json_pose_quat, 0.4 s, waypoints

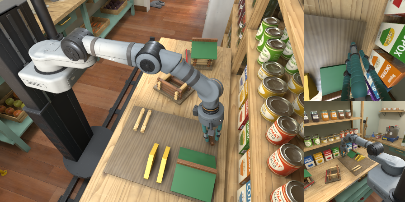R 794 6 39, 24 0 -97, 63 76 16, 35. Base. Camera 668 -496 814, -20 61 -76, 95 30 -1
{"arm": {"position": [0.794, 0.006, 0.039], "rotation": [0.111, 0.344, 0.931, 0.042], "gripper": 0.035}, "base": [0.000, 0.000, 0.000]}

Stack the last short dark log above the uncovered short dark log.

{"arm": {"position": [0.796, 0.006, 0.032], "rotation": [0.112, 0.344, 0.931, 0.043]}}
